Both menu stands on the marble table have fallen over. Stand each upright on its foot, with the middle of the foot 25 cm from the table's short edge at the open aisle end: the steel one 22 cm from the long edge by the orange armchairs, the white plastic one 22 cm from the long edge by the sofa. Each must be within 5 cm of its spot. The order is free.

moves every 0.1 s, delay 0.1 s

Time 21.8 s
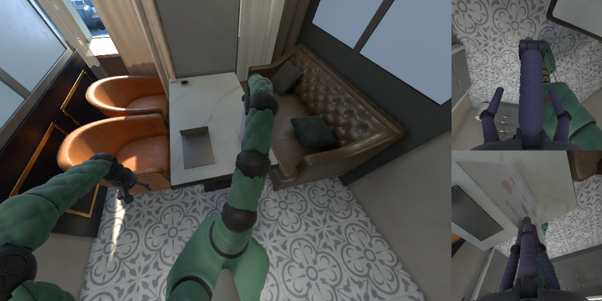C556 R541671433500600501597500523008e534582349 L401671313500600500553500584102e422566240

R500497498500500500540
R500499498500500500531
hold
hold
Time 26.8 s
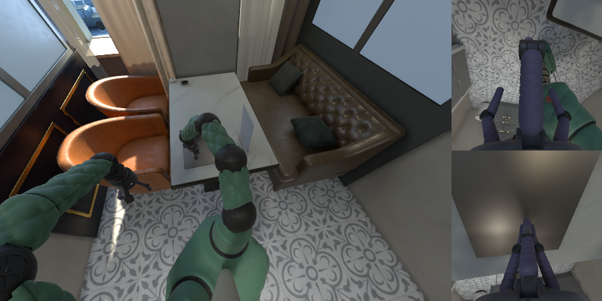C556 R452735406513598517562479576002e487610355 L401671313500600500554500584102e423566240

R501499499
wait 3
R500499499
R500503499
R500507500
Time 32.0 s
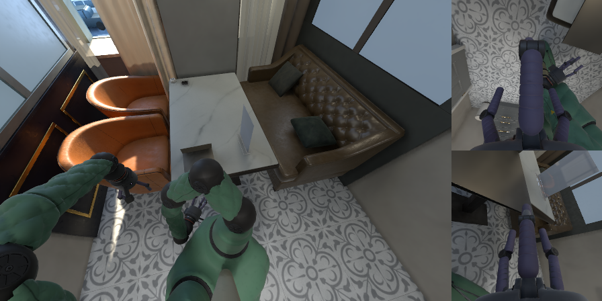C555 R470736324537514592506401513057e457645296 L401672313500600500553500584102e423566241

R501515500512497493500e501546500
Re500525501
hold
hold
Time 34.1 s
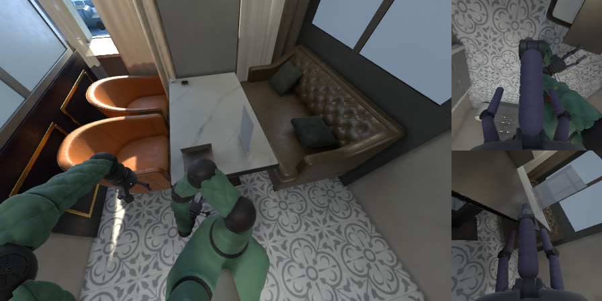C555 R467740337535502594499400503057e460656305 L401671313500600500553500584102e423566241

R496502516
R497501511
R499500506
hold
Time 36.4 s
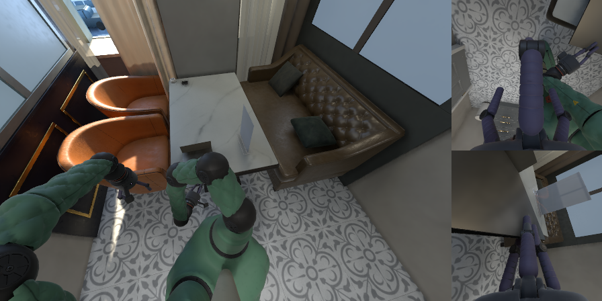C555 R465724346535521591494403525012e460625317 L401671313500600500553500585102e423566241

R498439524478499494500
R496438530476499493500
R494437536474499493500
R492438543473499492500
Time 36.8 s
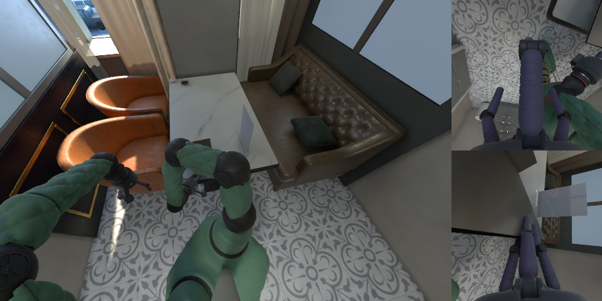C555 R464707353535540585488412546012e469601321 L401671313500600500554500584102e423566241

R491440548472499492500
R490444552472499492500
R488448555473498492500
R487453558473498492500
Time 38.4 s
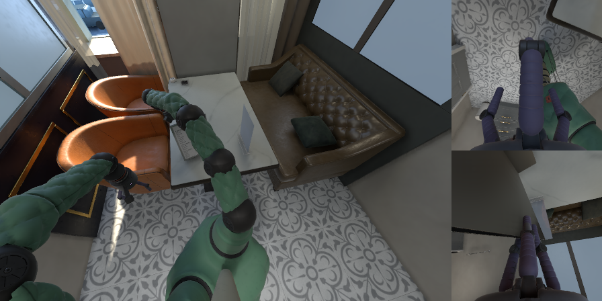C556 R446667416557581511454521586012e473597349 L401671313500600500553500584102e423566240

hold
hold
hold
hold
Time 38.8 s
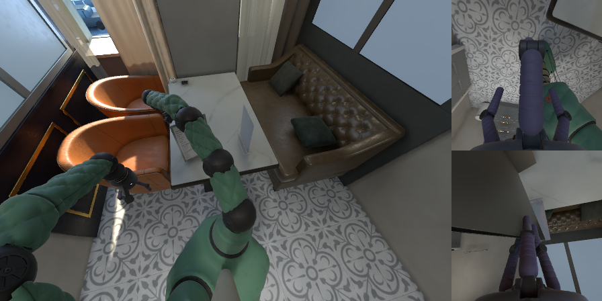C556 R446667417557581511453522586012e472597350 L401671313500600500553500584102e423566240

hold
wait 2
R501496496499500499500
hold
hold
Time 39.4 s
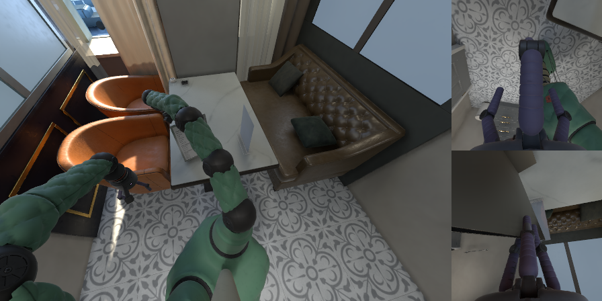C556 R446667416558581510453522586012e472597350 L401671313500600500553500584102e423566240

hold
hold
R500498498
R500500498
R501502498
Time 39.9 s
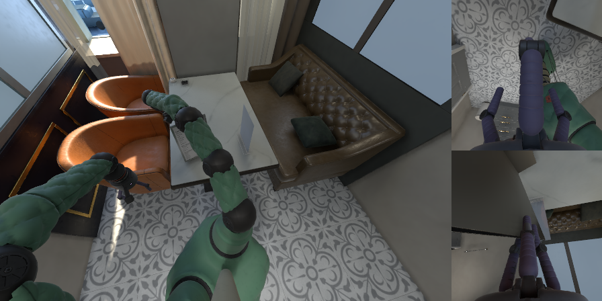C556 R446668416558581510453523586012e472598350 L401671313500600500554500584102e423566240

R501503498
R501504498
R501503498
R500503497
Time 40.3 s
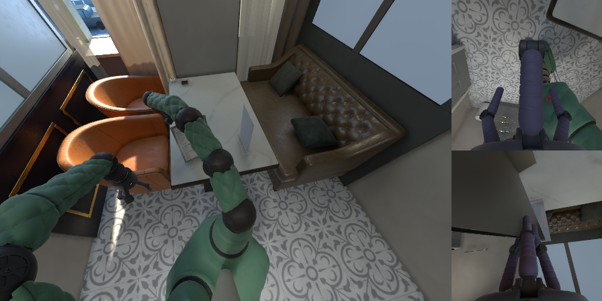C556 R446670416558581510453523586012e472598350 L401671313500600500554500584102e423566240

R500503497
R500497498
hold
hold
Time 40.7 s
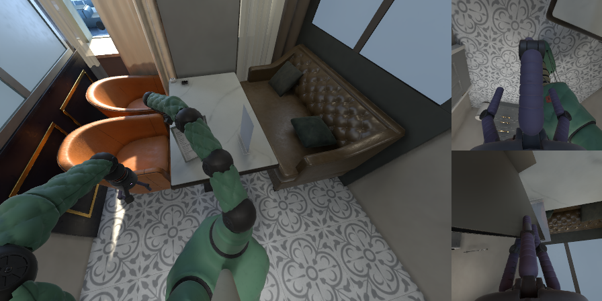C556 R446670417558581510453523586012e471599350 L401671313500600500554500584102e423566240

hold
hold
hold
R501498497501500500539
hold
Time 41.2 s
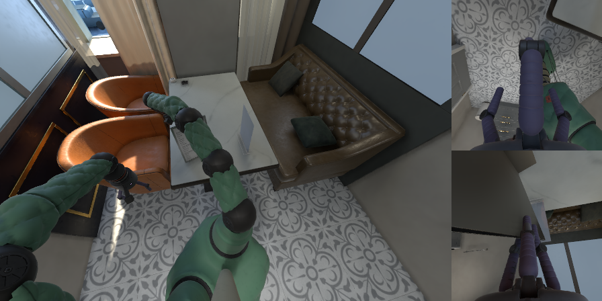C556 R446670416558581510453523585012e471599350 L401671313500600500554500584102e423566240

hold
hold
hold
hold
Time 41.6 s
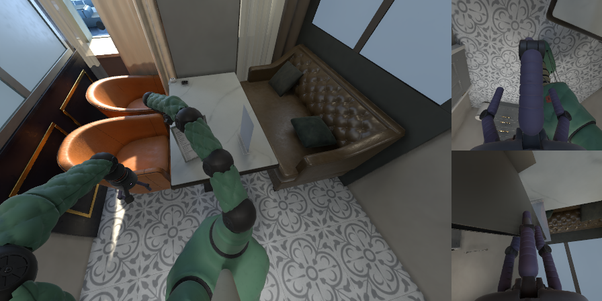C556 R446670416558581511453522586048e472598350 L401671313500600500553500584102e423566240

hold
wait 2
R499494498
R497489498500500500504
R493478498
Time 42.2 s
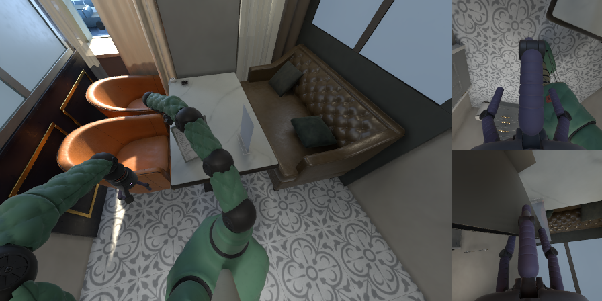C556 R445669416558581511453522586052e471598350 L401671313500600500554500584102e423566240

R490469498500500500510
R487461496
R488457491500500500510
R495458481
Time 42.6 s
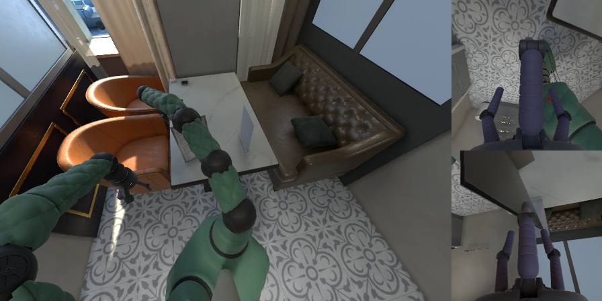C556 R442658415558581511453522586069e469597348 L401671313500600500554500584102e423566240

R504462470500500500518
R516469456
R525475446500500500520
R529480442
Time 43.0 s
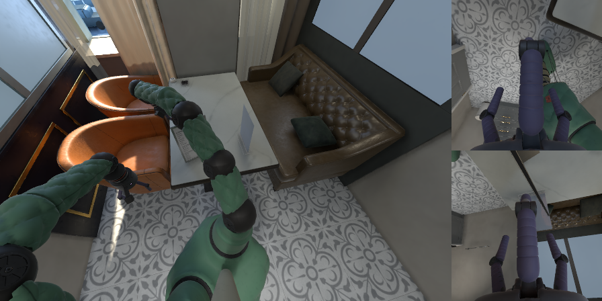C556 R445647404558581511453522585094e477582342 L401671313500600500554500584102e423566240

R528484446500500500509
R522488457
R515492470499501500500
R508495483
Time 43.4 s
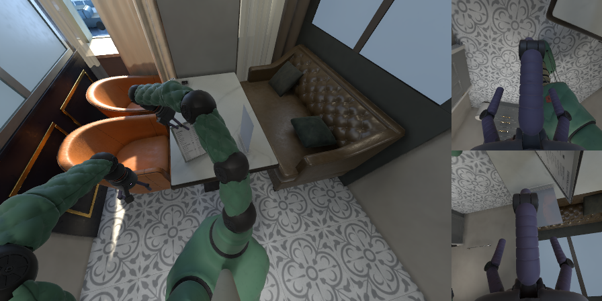C555 R452643389558581512453521585102e487570334 L401671313500600500554500584102e423566241

hold
hold
hold
R501498498
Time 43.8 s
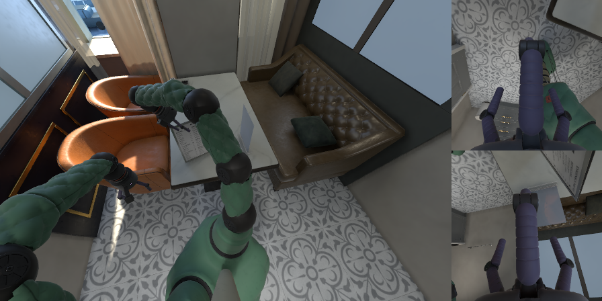C555 R453643387558581511453522586102e488569333 L401671313500600500554500584102e423566240

hold
hold
hold
hold
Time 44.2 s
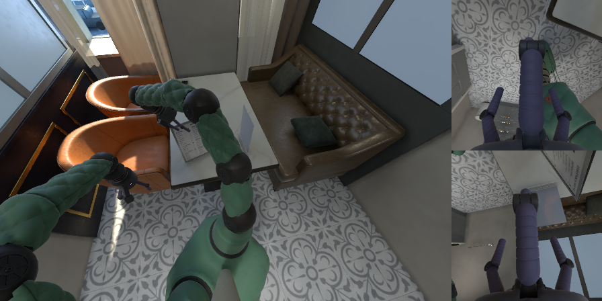C555 R453643387558581510453522586102e488569333 L401671313500600500554500584102e423566240

hold
hold
hold
hold
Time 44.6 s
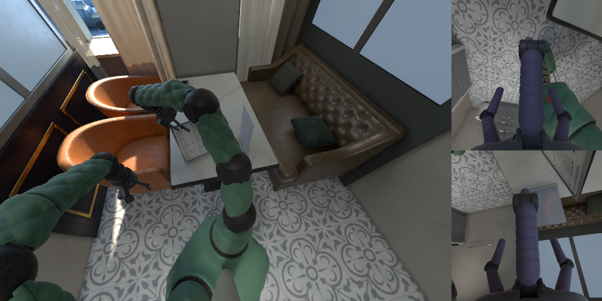C555 R453643387558581510453522586102e488569333 L401671313500600500554500584102e423566240

done
